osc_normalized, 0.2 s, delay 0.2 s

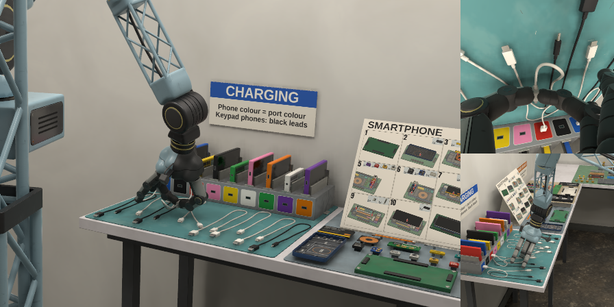R 650 -243 29, 37 11 -92, 26 94 21, 3, tips 0 -16 158, 30 99 175, 0 10 158, -30 95 176. Camera -938 -542 495, 97 10 -20, 12 -99 5

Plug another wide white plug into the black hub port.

[0.002, 0.000, 0.001, 0.000, 0.000, 0.000, 1.00, 0.000, 0.000, 0.000, 0.000, 0.000, 0.000, 0.000, 0.000, 0.000, 0.000, 0.000, 0.000]
